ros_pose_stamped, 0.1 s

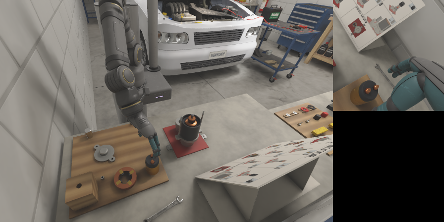R 503 -41 964, 0 0 -100, 95 30 0, 81, tips 13 -9 104, 18 87 105, 3 88 105. Base. Camera 799 -112 1379, -68 30 -67, 37 93 4
pose: {position: {x: 0.5028, y: -0.0415, z: 0.9641}, orientation: {x: -0.591, y: -0.807, z: 0.001, w: 0.001}}
gripper: {position: 0.0806}
thumb: {thumb_x: 0.0130, thumb_y: -0.0088, thumb_z: 0.1036}
index: {index_x: 0.0183, index_y: 0.0874, index_z: 0.1048}
middle: {middle_x: 0.0033, middle_y: 0.0880, middle_z: 0.1054}
base: {forward: 0.0000, left: 0.0000, turn_left: 0.000}

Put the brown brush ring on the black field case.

pose: {position: {x: 0.5162, y: -0.0875, z: 0.9439}, orientation: {x: -0.591, y: -0.806, z: 0.002, w: 0.000}}
thumb: {thumb_x: 0.0131, thumb_y: -0.0088, thumb_z: 0.1036}
index: {index_x: 0.0182, index_y: 0.0875, index_z: 0.1052}
middle: {middle_x: 0.0034, middle_y: 0.0882, middle_z: 0.1054}
base: {forward: 0.0002, left: 0.0000, turn_left: 0.001}
